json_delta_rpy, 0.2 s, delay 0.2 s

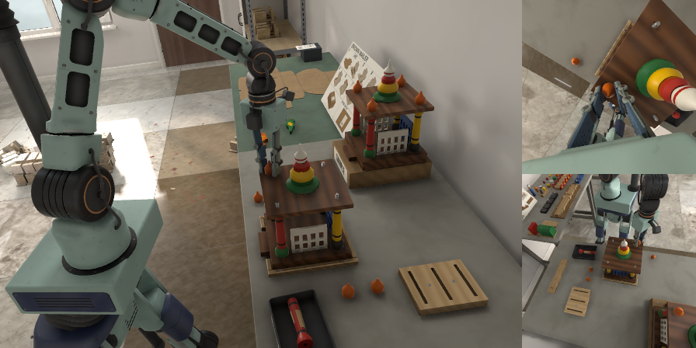R 362 295 209, 0 0 -100, 87 -50 0, 27. Base. Camera 471 -565 765, -13 82 -55, 99 9 -10

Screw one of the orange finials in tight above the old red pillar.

{"arm": {"grip": 0.30}}
